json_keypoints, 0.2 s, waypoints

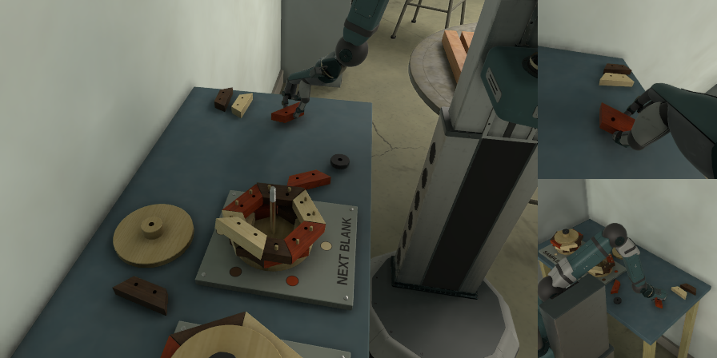R -99 -528 36, 24 -23 -94, -70 -72 0, 16, tips 15 25 124, 16 69 125, 7 44 66. Base. Camera 848 -402 631, -73 -15 -66, -19 98 -1
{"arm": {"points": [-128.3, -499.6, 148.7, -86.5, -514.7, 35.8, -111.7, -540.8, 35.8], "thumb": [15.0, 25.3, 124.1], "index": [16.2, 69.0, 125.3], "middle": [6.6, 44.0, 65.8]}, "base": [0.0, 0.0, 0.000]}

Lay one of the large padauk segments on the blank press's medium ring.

{"arm": {"points": [-98.0, -505.3, 187.2, -60.2, -523.6, 74.3, -74.2, -539.9, 74.3], "thumb": [17.8, 50.5, 116.1], "index": [18.8, 45.2, 116.9], "middle": [6.6, 44.0, 63.3]}, "base": [0.1, 0.0, 0.000]}
